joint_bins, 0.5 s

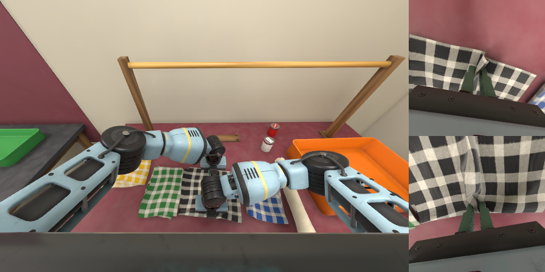R joints 76 17 -105 109 59 -78 99, 290 -23 814, 0 1 -100, -1 -100 -1, 13. L joints 88 -3 -114 63 -91 63 -113, 464 -39 814, 0 -1 -100, -3 -100 1, 13. Torso joints 502. Base. Head 0 45. Camera 114 0 1430, 71 0 -70, 0 -100 0

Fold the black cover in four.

129 128 129 130 130 126 128 16 130 129 129 132 128 129 130 15 128 128 128 128 128 128
